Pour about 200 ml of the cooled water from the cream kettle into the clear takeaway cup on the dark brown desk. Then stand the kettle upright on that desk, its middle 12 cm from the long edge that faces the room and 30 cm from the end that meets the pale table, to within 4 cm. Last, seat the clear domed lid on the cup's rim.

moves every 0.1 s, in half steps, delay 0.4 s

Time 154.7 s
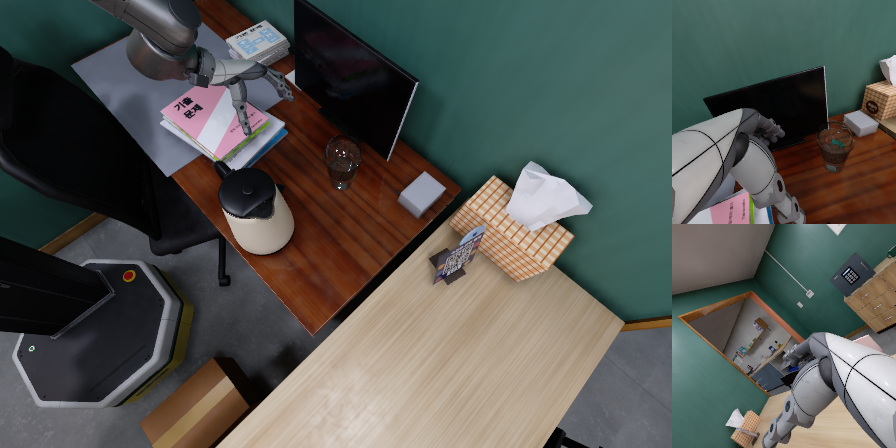C567 R393605149566505575575489435104t509490633i525612635m507613635r489613631e272656146 L467641374533592480435507425104t509510633i525388635m506387635r489387631e381530354

hold
hold
hold
hold
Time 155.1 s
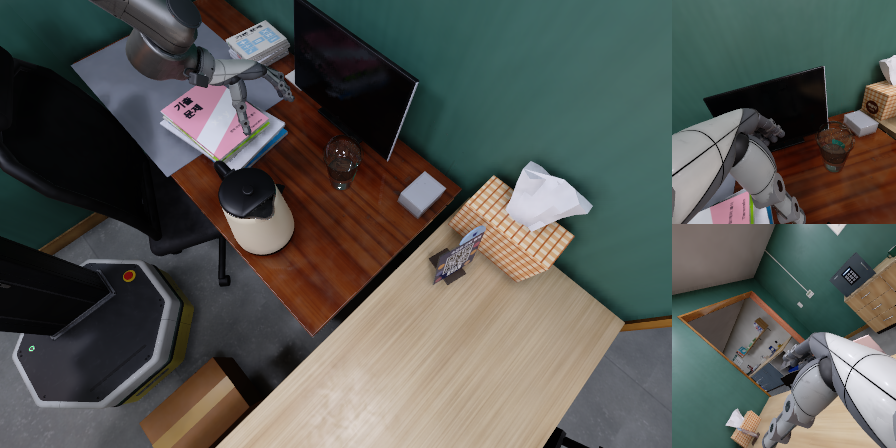C567 R393605149566505575575489435104t509490633i525612635m507613635r489613631e272656146 L467640374533592480435507425104t509510633i525388635m506387635r489387631e381530354

hold
hold
hold
hold
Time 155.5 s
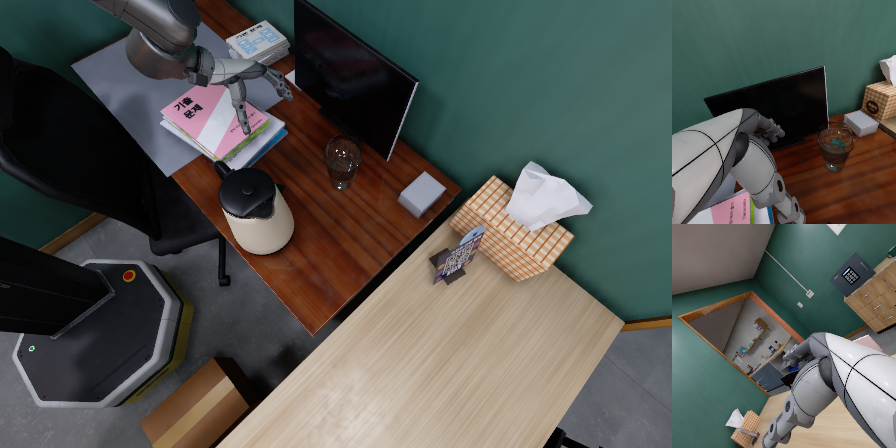C567 R393605149566505575575489435104t509490633i525612635m507613635r489613631e272656146 L467640375533592480435507425104t509510633i525388635m506387635r489387631e381530354

hold
hold
hold
hold
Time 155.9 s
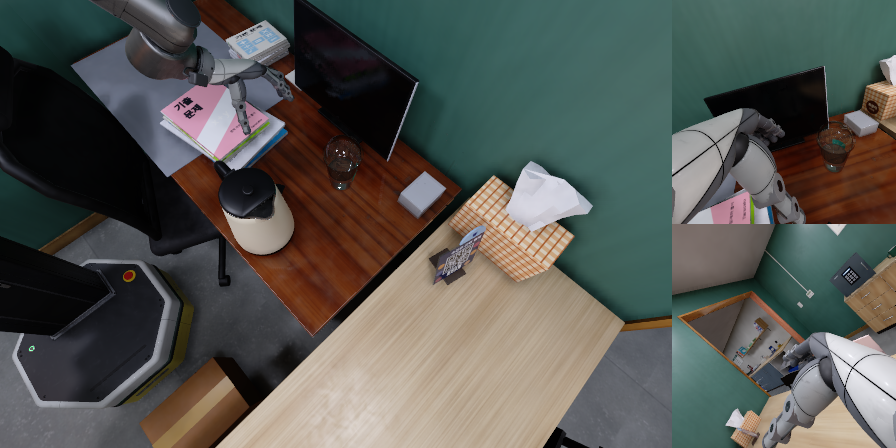C567 R393605149566505575575489435104t509490633i525612635m507613635r489613631e272656146 L467640375533592480435507425104t509510633i525388635m506387635r489387631e381530354

hold
hold
hold
hold
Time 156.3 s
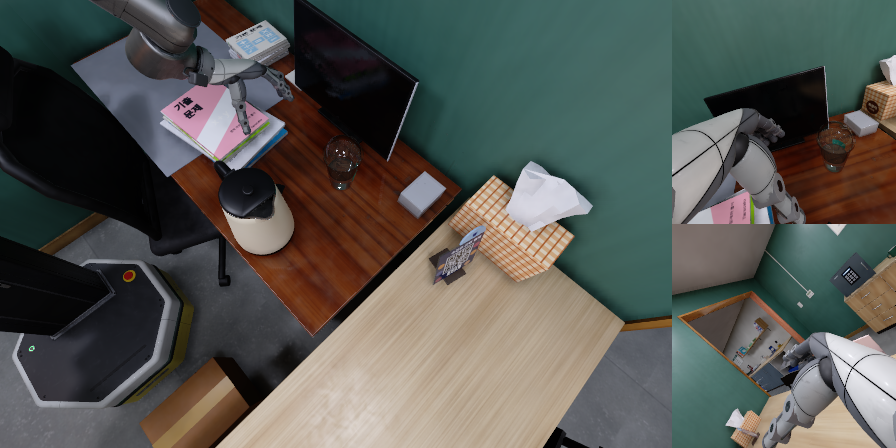C567 R393605149566505575575489435104t509490633i525612635m507613635r489613631e272656146 L467640375533592480435507425104t509510633i525388635m506387635r489387631e381530354

hold
hold
hold
hold
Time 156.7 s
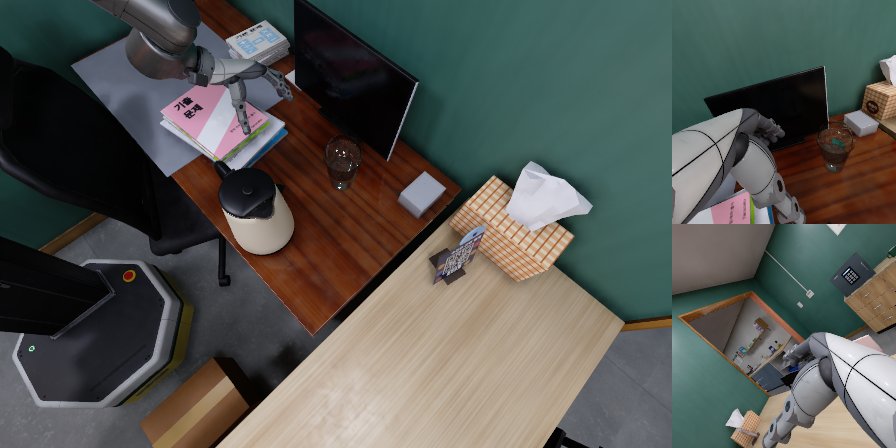C567 R393605149566505575575489435104t509490633i525612635m507613635r489613631e272656146 L467640375533592480435507425104t509510633i525388635m506387635r489387631e381530354

done
